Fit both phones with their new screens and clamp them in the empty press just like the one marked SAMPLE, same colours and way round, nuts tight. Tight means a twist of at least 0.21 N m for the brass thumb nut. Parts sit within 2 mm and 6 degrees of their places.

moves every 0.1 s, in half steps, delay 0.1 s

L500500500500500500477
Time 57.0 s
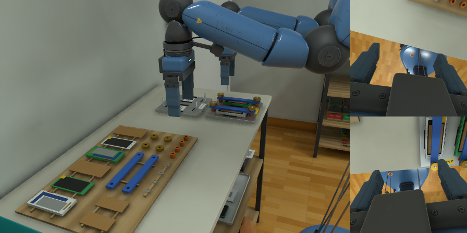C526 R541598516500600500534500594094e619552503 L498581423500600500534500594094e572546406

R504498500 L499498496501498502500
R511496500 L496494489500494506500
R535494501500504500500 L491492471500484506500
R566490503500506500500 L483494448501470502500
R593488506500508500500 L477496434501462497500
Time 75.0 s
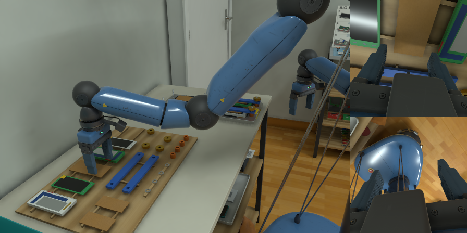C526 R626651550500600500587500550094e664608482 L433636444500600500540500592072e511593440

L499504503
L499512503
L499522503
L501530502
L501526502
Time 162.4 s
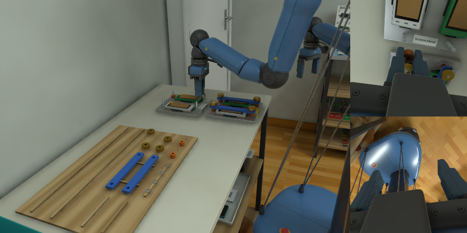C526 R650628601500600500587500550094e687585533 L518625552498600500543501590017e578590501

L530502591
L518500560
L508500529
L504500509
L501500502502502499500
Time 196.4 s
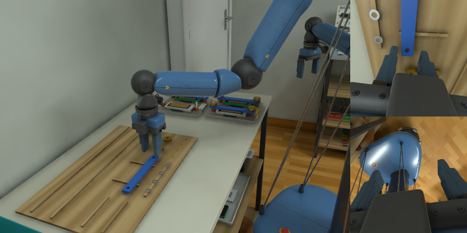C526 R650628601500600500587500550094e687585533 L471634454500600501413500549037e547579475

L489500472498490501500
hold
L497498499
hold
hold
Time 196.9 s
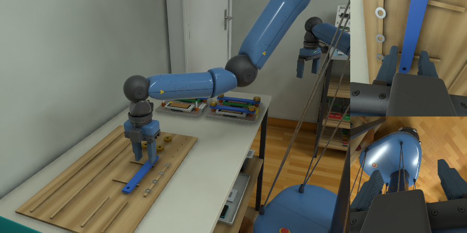C526 R650628601500600500587500550094e687585533 L468635446500600500408500540037e543576471

L500504500
L500512500
L501524502
L500532500
L500526500
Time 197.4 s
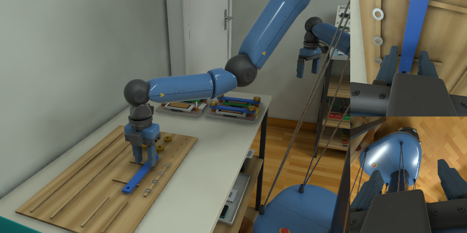C526 R650628601500600500587500550094e687585533 L468639446500600500408500540037e543576471

L500514500
L500506500
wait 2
L500498500500500500477
hold
L500500500
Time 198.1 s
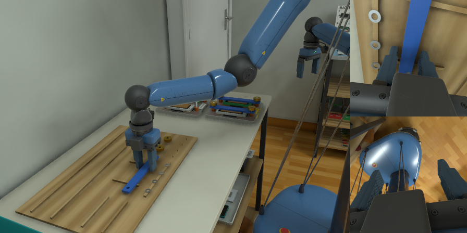C526 R650628601500600500587500550094e687585533 L467642446500600500408500540037e543575471

hold
hold
hold
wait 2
L500482500
L501460502
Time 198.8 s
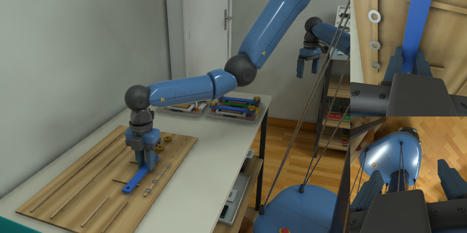C526 R650628601500600500587500550094e687585533 L467642446500600500408500540023e543575471

L503434514500506500500
L510422530500512500500
L520444559500526500500
L529476588499538498500
L535494613499548498500
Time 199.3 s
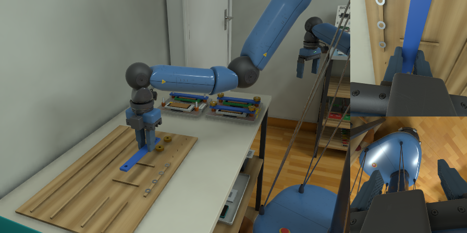C526 R650628601500600500587500550094e687585533 L470626453499600500413499549023e546578475

L538500625502554499500
L541502628502556499500
L542500630502556499500
L541500628500556500500
L541500628500556500500
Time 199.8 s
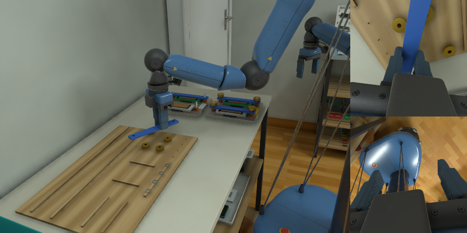C526 R650628601500600500587500550094e687585533 L480626486500600500447500585023e558585488

L540500631501556497500
L540500631501556497500
L540500631502556499500
L539500629502556499500
L538500627502556499500
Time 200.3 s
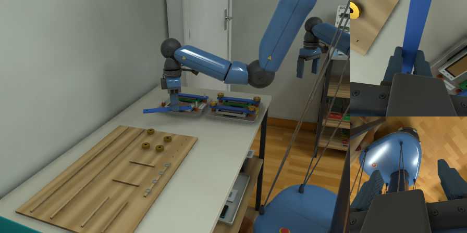C526 R650628601500600500587500550094e687585533 L492626522500600499498501600023e565587498

L535500619503552501500
L529508598501542502500
L523516573500530500500
L512518540502518499500
L502516516502508499500
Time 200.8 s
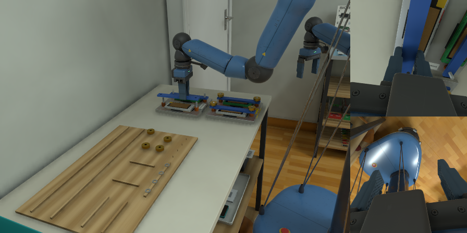C526 R650628601500600500587500550094e687585533 L501628550500600499540501592023e566586507

L500510504
hold
hold
hold
hold
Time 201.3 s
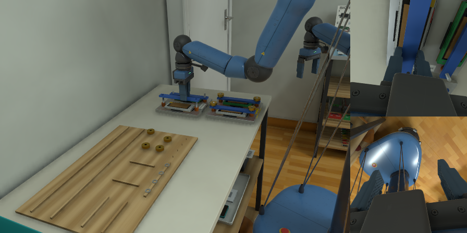C526 R650628601500600500587500550094e687585533 L501630552500600500543500590023e566586508

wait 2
L502502499
L502506499
L502508499
L500510500
L500520500
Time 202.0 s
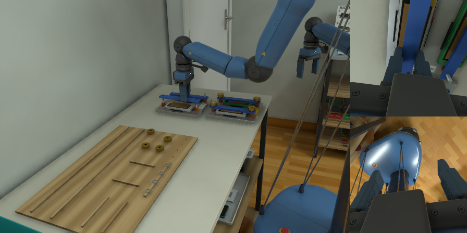C526 R650628601500600500587500550094e687585533 L502631552500600500543500590023e566586507

L500528500
L500526500
L500518500
L500508500
L500502500
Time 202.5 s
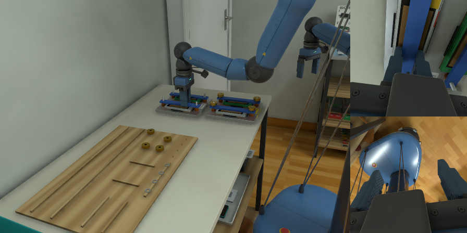C526 R650628601500600500587500550094e687585533 L502637552500600500543500590023e567587507

hold
hold
L500500500500500500510
hold
hold
hold
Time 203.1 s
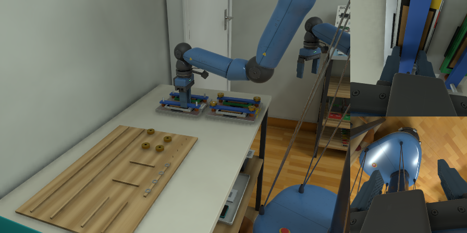C526 R650628601500600500587500550094e687585533 L502638552500600500543500590033e567587507

hold
hold
L502480499500500500496
L501464497
L497468486500506500500
L494478468500514500500
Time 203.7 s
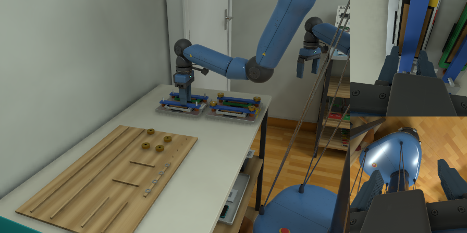C526 R650628601500600500587500550094e687585533 L502633552500600500544500590033e567587507

L489488435500526500500
L485496405500540500500
L481500378500550500500
L478500365498556501500
L476500361498560501500
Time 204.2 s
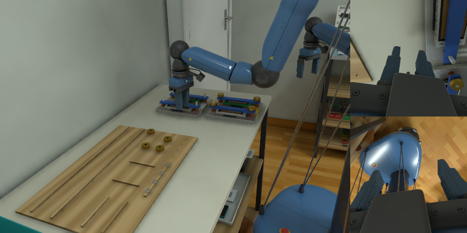C526 R650628601500600500587500550094e687585533 L497631528500600501572499570029e569589499

L476502361498560501500
L478502360498560501500
L478504360497560499500
L475508359497560499500
L475512359498560501500
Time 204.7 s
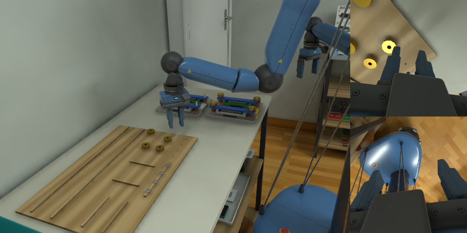C526 R650628601500600500587500550094e687585533 L491632490501600501598499520029e569589489

L475512359498558501500
L477512363498558501500
L478510382498550501500
L483510405498540501500
L489506440498526501500
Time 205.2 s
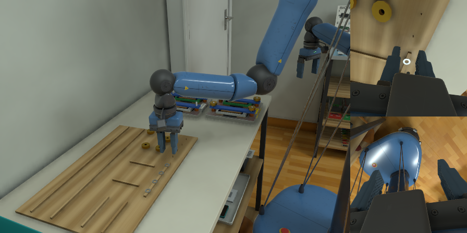C526 R650628601500600500587500550094e687585533 L485635454501600501595500469029e561586479

L494502470498514501500
hold
hold
hold
hold
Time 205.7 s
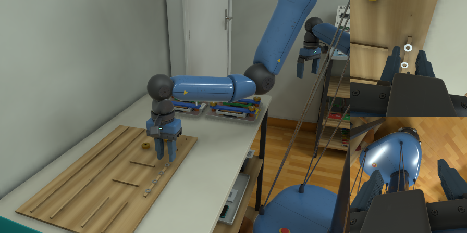C526 R650628601500600500587500550094e687585533 L484636448500600500592500460029e558584475

L500504500
L500512500
L500524500
L501530502
L501526502
